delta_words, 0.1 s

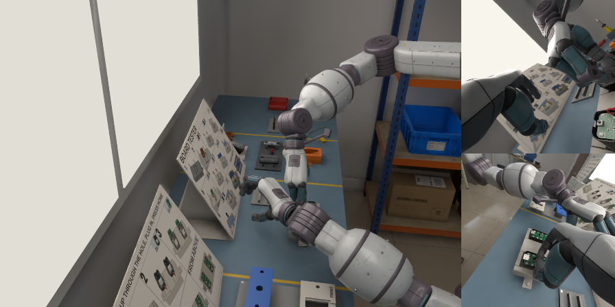R 219 811 1126, 17 99 -2, -30 3 -95, 0, tips 24 48 134, 28 67 136, 9 54 85. L 63 771 1070, -51 70 49, 30 68 -67, 57, tips 21 -19 153, 30 -97 155, 5 -97 154. Base. Camera 1660, 0 49 87, 100 0 0

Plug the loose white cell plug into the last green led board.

R tipaway 0t501507496i502493496m500501497 L open 1t500500500i500500500m500500501 B500500500
